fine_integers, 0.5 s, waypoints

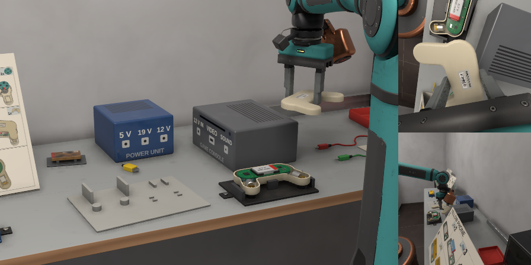R 580 -168 169, 0 0 -100, 84 54 0, 57. Camera -591 572 542, 87 -37 -32, -39 -92 1
57989,-16847,16909,15123,27494,-54,5727

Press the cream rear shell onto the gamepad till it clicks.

51327,-6998,10005,20649,23702,45,5225
